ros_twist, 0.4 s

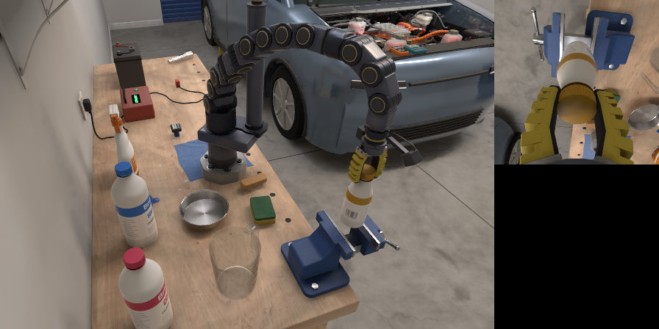R 192 472 299, 0 1 -100, 71 -71 -1, 33. Camera 820 480 765, -71 -33 -62, -43 90 1

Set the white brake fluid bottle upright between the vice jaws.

twist: {linear: {x: -0.007, y: 0.000, z: -0.079}, angular: {x: 0.00, y: 0.00, z: 0.00}}
gripper: {position: 0.024}
